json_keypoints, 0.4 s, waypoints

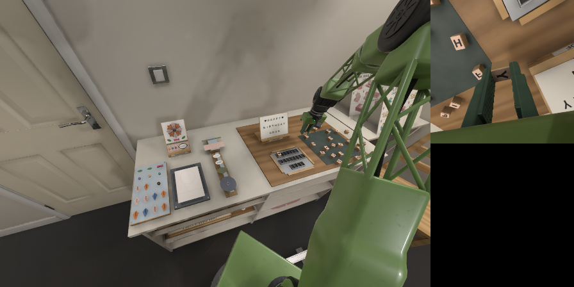R 849 114 90, 1 0 -100, -55 83 0, 23. Base. Camera 8 236 687, 59 36 -73, 52 -85 0
{"arm": {"points": [847.9, 113.0, 210.3, 860.8, 95.6, 90.3, 837.2, 131.4, 90.3]}, "base": [0.0, 0.0, 0.000]}

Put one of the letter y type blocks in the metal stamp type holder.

{"arm": {"points": [763.5, 138.8, 209.8, 763.2, 129.2, 89.7, 763.6, 149.2, 89.8]}, "base": [-0.1, 0.1, 0.000]}
